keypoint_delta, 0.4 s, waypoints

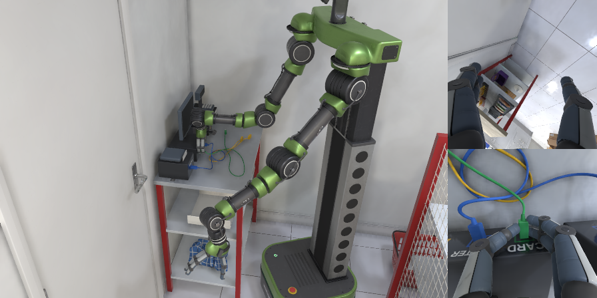R -122 1203 1936, 2 99 -10, -15 -10 -98, 9, tips 0 -11 142, 12 15 146, -12 14 146. L -72 1232 1091, -40 88 -27, 88 45 18, 126, tips 0 75 145, 12 -74 147, -12 -74 147. Base. Camera 2116, 0 53 85, 100 0 0

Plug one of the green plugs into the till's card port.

R504498498495499496497501512t500501500i500499500m500499500 L499501499500500500501499500 B499500500
